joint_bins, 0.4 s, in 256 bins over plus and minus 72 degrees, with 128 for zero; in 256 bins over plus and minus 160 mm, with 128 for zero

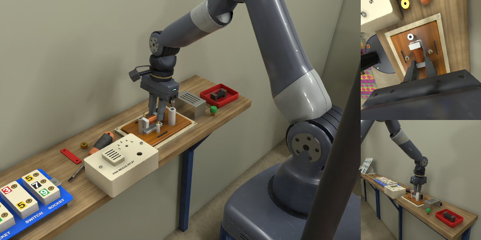R joints -5 44 84 10 52 82, 533 77 56, -1 14 -99, 99 13 0, 23. Torso joints 524. Base. Camera -242 671 720, 61 -55 -57, -64 -76 4

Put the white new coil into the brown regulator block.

128 130 128 128 126 127 0 128 128 128 128
